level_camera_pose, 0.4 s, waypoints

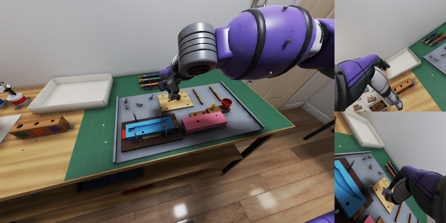R 18 279 339, 16 98 14, -52 -4 85, 5, tips 15 33 124, 16 61 125, 6 45 63, -10 42 56. L -433 98 202, 0 100 0, 24 0 -97, 96, tips 15 12 123, 21 -106 124, 4 -106 125, -13 -107 122. Base. Head -14 48. Camera 426, 0 74 67, 100 0 0
R505570335516598514448496585005t500500500i500500500m500500500r500500500 L392524301500600500524500403096t500500500i500500500m500500500r500500500 B500500500 E500500

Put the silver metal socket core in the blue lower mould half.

R474571316519598510470496595000t501511497i502489497
